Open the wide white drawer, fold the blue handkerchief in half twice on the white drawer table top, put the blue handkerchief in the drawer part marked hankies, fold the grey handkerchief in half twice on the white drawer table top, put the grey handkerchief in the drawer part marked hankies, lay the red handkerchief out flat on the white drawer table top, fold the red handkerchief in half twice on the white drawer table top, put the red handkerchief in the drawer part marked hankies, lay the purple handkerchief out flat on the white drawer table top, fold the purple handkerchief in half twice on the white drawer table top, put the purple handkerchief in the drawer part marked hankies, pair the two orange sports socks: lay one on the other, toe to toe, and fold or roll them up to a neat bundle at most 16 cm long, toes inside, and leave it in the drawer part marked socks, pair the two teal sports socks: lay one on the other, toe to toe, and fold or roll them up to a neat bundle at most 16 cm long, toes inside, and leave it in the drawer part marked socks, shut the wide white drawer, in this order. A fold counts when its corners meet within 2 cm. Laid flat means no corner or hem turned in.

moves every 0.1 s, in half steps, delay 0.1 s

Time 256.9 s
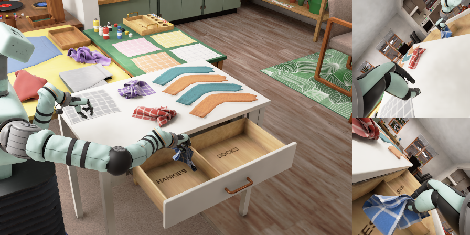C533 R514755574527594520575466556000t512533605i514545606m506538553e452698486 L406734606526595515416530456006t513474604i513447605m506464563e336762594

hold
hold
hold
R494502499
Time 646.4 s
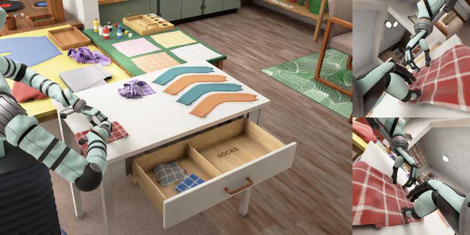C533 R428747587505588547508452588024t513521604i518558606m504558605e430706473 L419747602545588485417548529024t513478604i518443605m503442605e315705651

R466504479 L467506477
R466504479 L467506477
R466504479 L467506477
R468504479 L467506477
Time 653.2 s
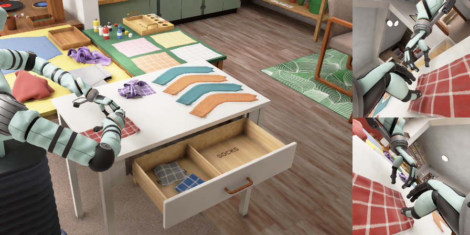C533 R443738597505588547508452588024t513521605i518558606m504558605e439693482 L433738612545588485417547529025t512479605i518443605m503442605e327693655

R441498471509500500500t500490500i500510500m500510500 L452498458497500492500t500511500i500489500m500489500
R419498457513500497500t500487500i500513500m500513500 L429498445495500488500t500513500i500487500m500487500
R405498448516500499500 L417498438494498486500m500491500
R409498446518502500500 L415498442496498482500
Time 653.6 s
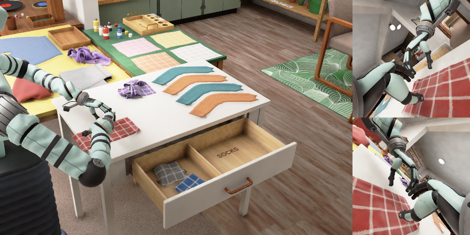C533 R430737590505584553508446584045t513511605i518568606m504569605e433702475 L422737603550585483420553527046t512490605i518432605m503431605e317702653

R417500447518502500500 L420500449496498482500
R427504448517500497500i500503500 L428504457493500483500i500496500
R437506451517500497500 L433504464493500483500
R450506453519500498500 L438504471495498484500i500499500
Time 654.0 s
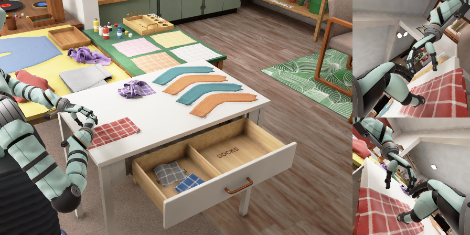C533 R414736579507577564508436576052t513507605i518572606m504572605e416716460 L405736593561577480427564524052t512493605i518428605m503428605e297716643

R461504454518502500500 L443506476495498484500
R470508454516502499500i500499500 L447510485495500484500i500501500
R480516454513500497500 L452516494496500487500
R490528462510500498500 L460526505496500489500
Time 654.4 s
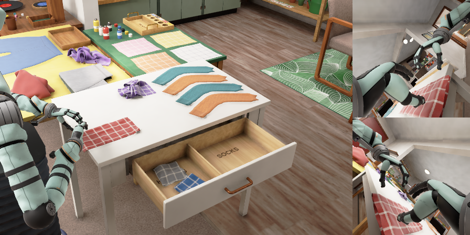C533 R406737568509567573508426567052t513507605i517572606m504572605e395721446 L392737589571567478436574520052t512493605i518428605m503428605e276721629

R495536469509500500500 L469536509497500492500
R498536481 L483538507
R496536494 L495536502
R497538501 L501536498
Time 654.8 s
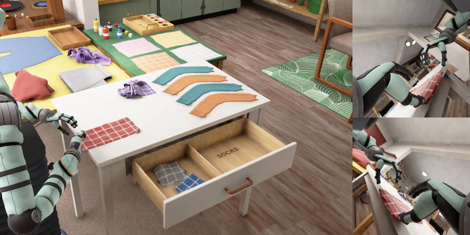C533 R406744564509564576508423564052t513507605i517571606m504572605e388722444 L389745591573564477438577519052t512493605i518428605m503428605e271722623

R498538504 L502538496
R499530506 L502532496
R498522504 L502522496
R497512501 L502512496
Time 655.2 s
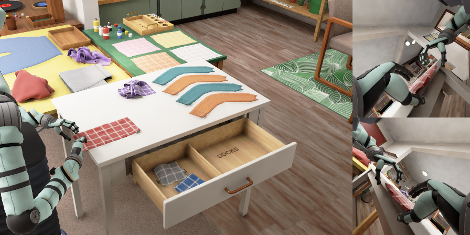C533 R406751566509564576508424564052t513507605i517571606m504572605e386724446 L390751591573564477438576519052t512493605i518428605m503428605e273724621

hold
hold
R499502506 L505500498
R501504516 L513502496
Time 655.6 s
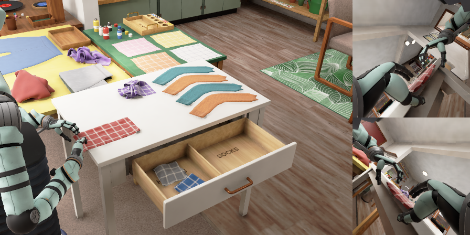C533 R406751566509565576508424564052t513507605i517571606m504572605e386725446 L390752590573565477438576519052t512493605i518428605m503428605e273725620

R502504519500502500500 L516502495
R503502517 L516502495500498500500
R501502516501500498500 L516502495
R499502515 L514502494
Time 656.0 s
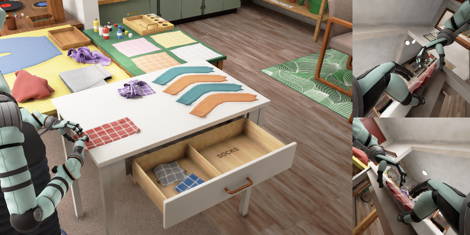C533 R407752570509564576508424564052t513507605i517571606m504572605e387727450 L394752590573565478438576518052t512493605i518428605m503428605e276726620

R499502511 L509502496
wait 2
L496500498
R497502496t500501500i500498500m500497500 Lt500498500i500502500m500503500
R498500495t500504500i500496500m500495500 L496500500t500495500i500505500m500505500
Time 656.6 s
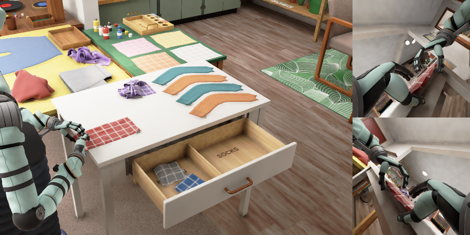C533 R407752572510564576508423564052t513507605i517571606m504572605e388728452 L396752589573565478438576518052t512493605i518428605m503428605e279727620

R498500495m500495500 L493500501m500505500
R496500494i500496500m500495500 Lt500496500i500505500m500505500
R496500494t500504500i500495500m500495500 L494500499t500496500i500505500m500505500
R496500494t500504500i500495500m500495500 L492498498t500496500i500505500m500505500
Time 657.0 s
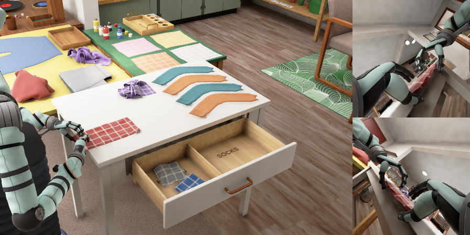C533 R407752571510564576508423564044t513510605i517567606m504566605e387727451 L396752589573565478438576518043t512489605i517433605m503434605e278727620

R497498492t500504500i500494500m500495500 L491498500501500498500t500496500i500505500m500505500
R497498492t500504500i500494500m500495500 L493500501t500496500i500506500m500505500
R496500494t500505500i500494500m500495500 L494500499t500496500i500506500m500505500
R496500494t500505500i500493500m500495500 L492500498500502500500t500495500i500506500m500505500
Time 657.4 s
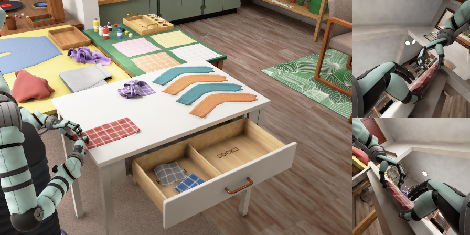C533 R407751570510564576508423564033t513515605i517561606m504560605e387727450 L394751590574564478439577519032t513484605i517440605m503440605e277727620

R496500494t500505500i500493500m500495500 L491500500t500495500i500506500m500505500
R496500494t500506500i500493500m500495500 L493498501t500495500i500506500m500505500
R497500492t500506500i500493500m500495500 L494498499t500495500i500506500m500505500
R497500492t500506500i500493500m500494500 L494500499t500495500i500506500m500505500
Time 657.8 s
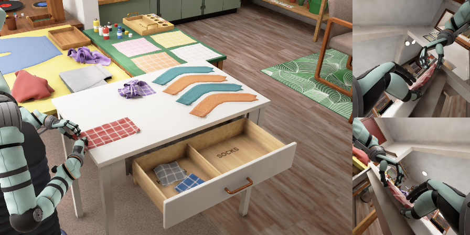C533 R407751569510564576508423564020t513521605i517552606m504554606e387726449 L393750590573564478439577519020t513479605i517447606m503446605e276726621

R496500494t500506500i500493500m500494500 L494500499t500495500i500506500m500505500
R498498495t500506500i500493499m500494500 L492500498t500495500i500506500m500505500
R498498495t500506500i500492498m500494500 L491500500t500494500i500507500m500505500
Rt500507499m500494499 Lt500494500i500507499m500506500
